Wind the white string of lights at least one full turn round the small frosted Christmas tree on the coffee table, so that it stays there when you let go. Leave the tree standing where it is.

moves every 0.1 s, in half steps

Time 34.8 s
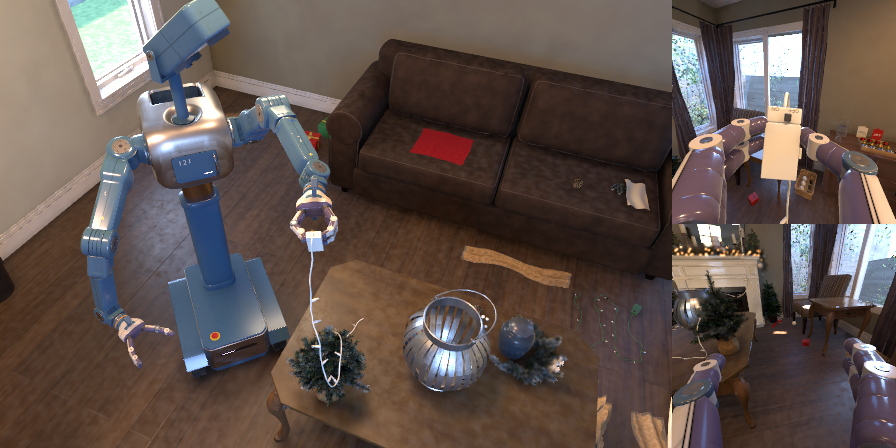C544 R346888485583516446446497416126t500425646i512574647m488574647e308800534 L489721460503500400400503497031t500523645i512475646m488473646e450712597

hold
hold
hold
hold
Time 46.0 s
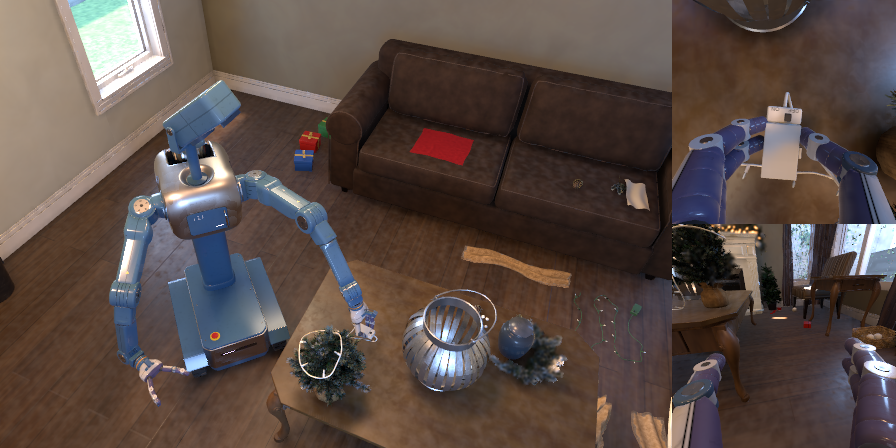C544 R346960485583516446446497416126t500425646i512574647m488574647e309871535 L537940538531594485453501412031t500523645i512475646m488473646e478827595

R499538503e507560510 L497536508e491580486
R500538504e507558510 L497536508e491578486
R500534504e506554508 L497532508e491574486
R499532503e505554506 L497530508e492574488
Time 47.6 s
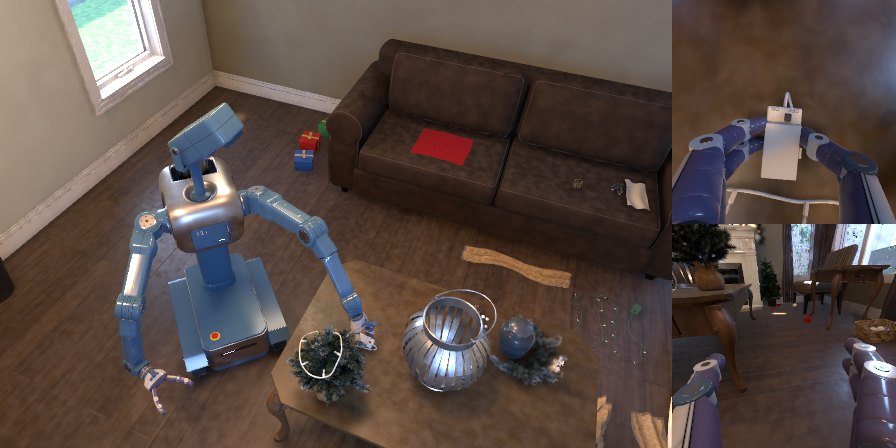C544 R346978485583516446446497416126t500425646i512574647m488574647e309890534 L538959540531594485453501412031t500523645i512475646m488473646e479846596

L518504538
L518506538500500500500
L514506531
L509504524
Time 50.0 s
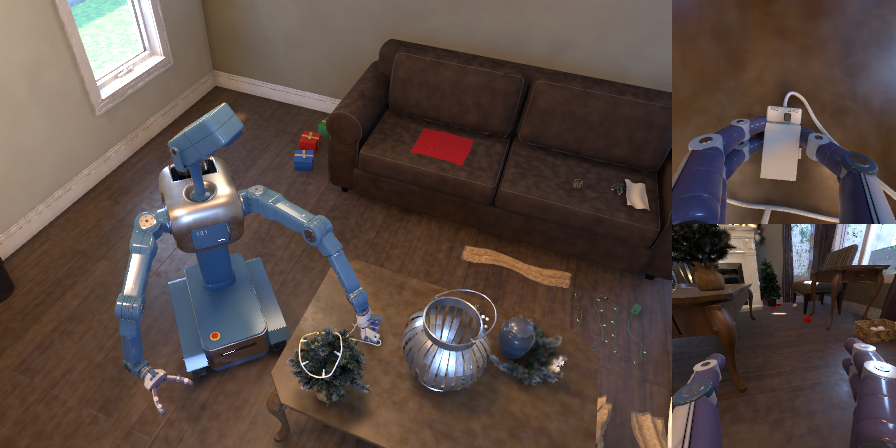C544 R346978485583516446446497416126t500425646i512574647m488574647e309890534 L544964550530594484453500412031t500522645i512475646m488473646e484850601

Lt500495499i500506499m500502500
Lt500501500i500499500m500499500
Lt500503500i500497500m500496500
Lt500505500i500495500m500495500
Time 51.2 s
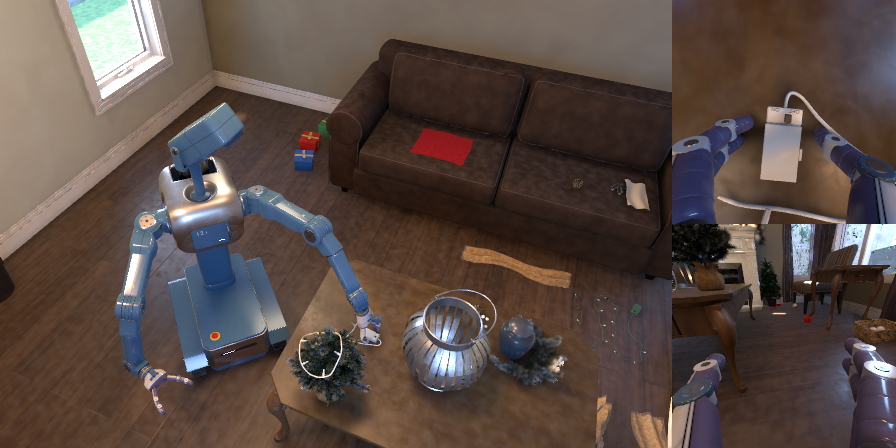C544 R346978485583516446446497416126t500425646i512574647m488574647e309890534 L544964550530594485453501412071t500542646i512459647m488448646e484850601

Lm500511501
Lm500510500
L497488508m500508500
L497480508m500506500
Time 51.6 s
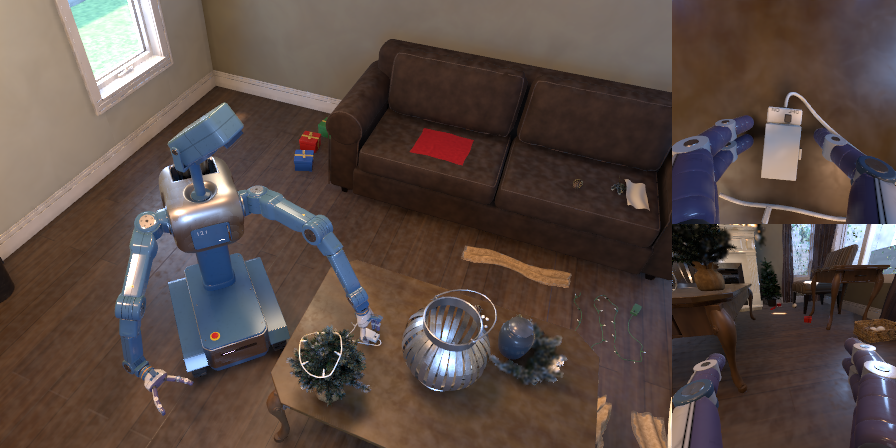C544 R346978485583516446446497416126t500425646i512574647m488574647e309890534 L544963550530594485453500412066t500542646i512459647m488459646e484850601

L496464511498498501500m500502500
L496450515497496503500
L498436523495492509500m500499500
L496428530492488512500
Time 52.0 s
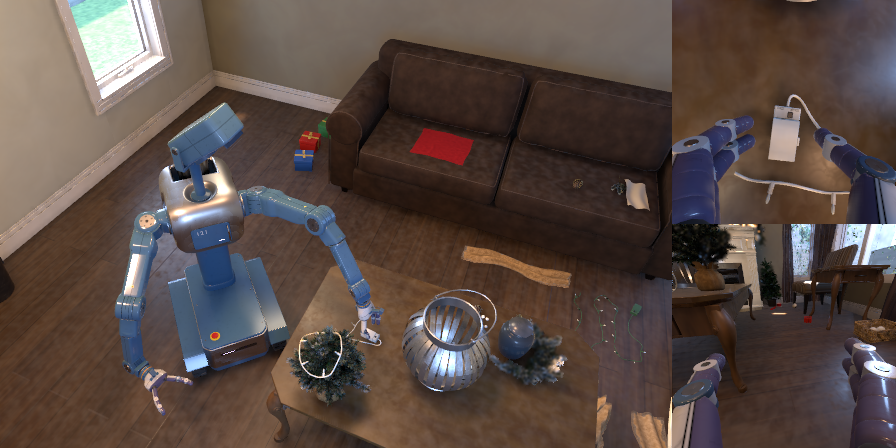C544 R346978485583516446446497416126t500425646i512574647m488574647e309890534 L544953552526595482457495410066t500542646i512459647m488460647e486841606

L493424536490488516500
L490420540487486519500
L489424543488488521500
L487430543488488521500
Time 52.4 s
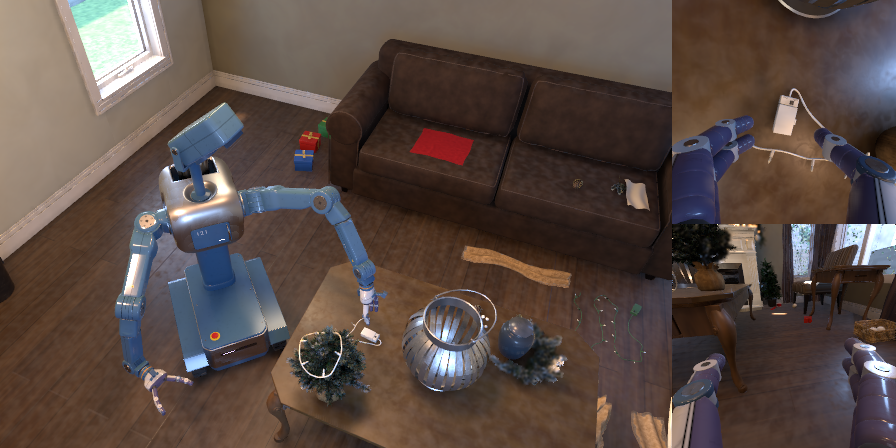C544 R346978485583516446446497416126t500425646i512574647m488574647e309890534 L542937559515596474467480408066t500542646i512459647m488460647e491829623

L488444536491492518500
L489460529494494511500
L493478519498496505500
L494490511
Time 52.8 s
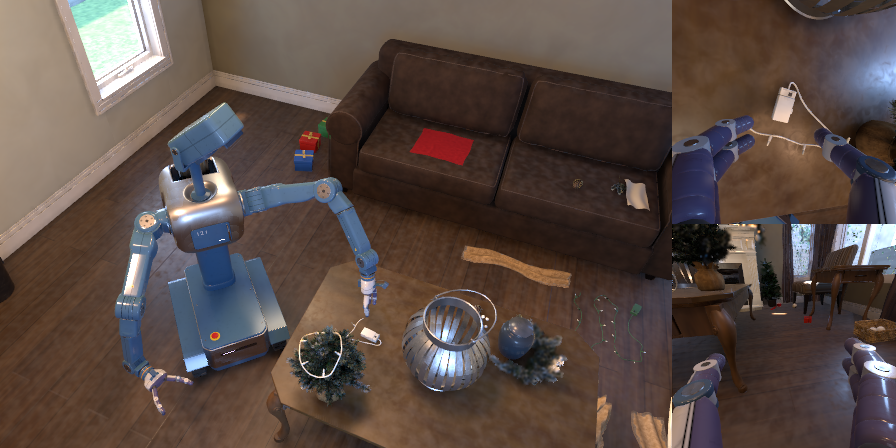C544 R346978485583516446446497416126t500425646i512574647m488574647e309890534 L541930562509595470472474408066t500542646i512459647m488460647e493826635

L495494509501500502500
hold
hold
hold
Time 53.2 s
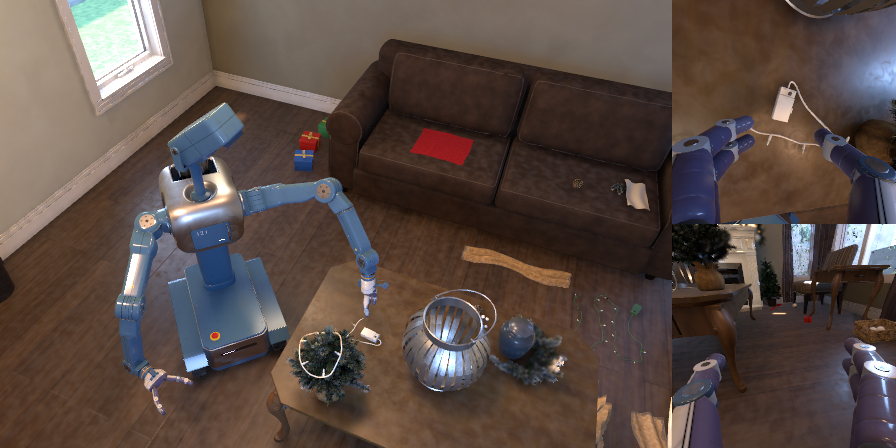C544 R346978485583516446446497416126t500425646i512574647m488574647e309890534 L540930562508595470472474408066t500542646i512459647m488460647e493826634

hold
hold
hold
hold
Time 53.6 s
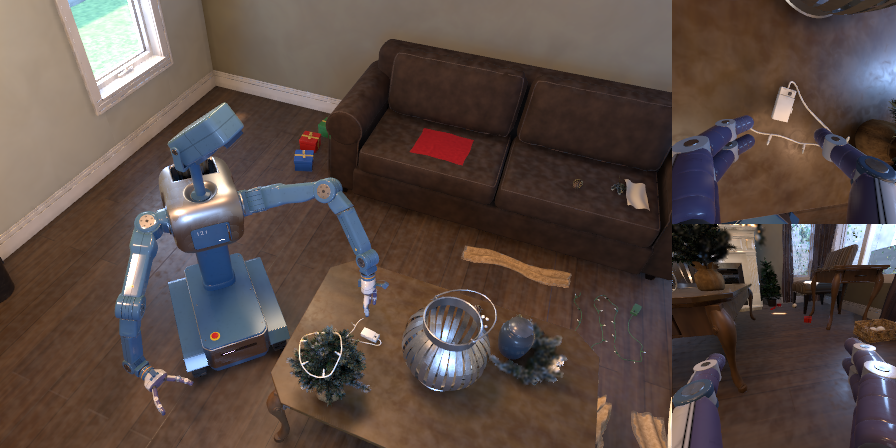C544 R346978485583516446446497416126t500425646i512574647m488574647e309890534 L540930562508595470472474408066t500542646i512459647m488460647e493826634

hold
hold
hold
hold
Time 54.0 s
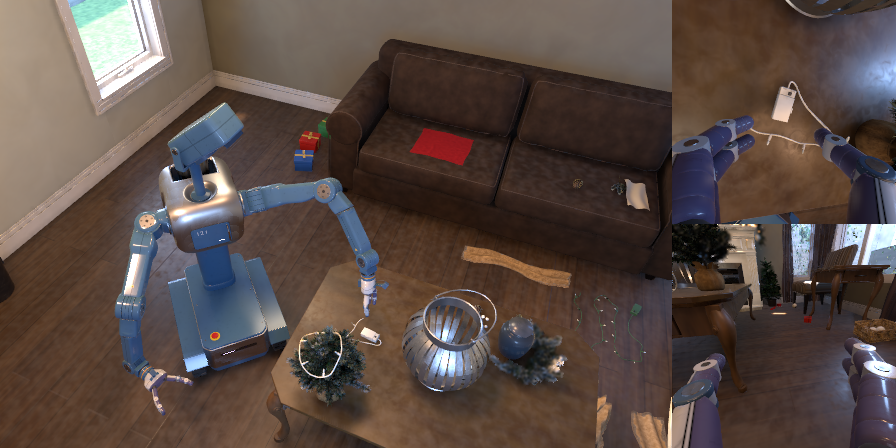C544 R346978485583516446446497416126t500425646i512574647m488574647e309890534 L540930562508595470472474408066t500542646i512459647m488460647e493826634

hold
hold
hold
hold
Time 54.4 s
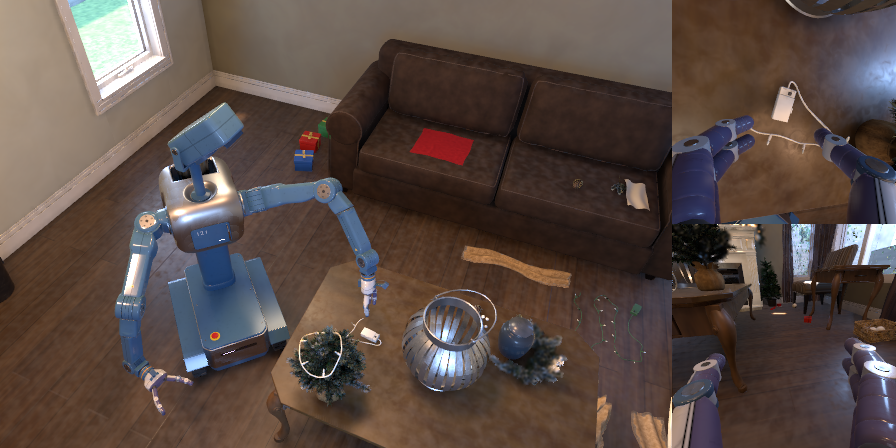C544 R346978485583516446446497416126t500425646i512574647m488574647e309890534 L540930562508595470472474408066t500542646i512459647m488460647e493826634

done
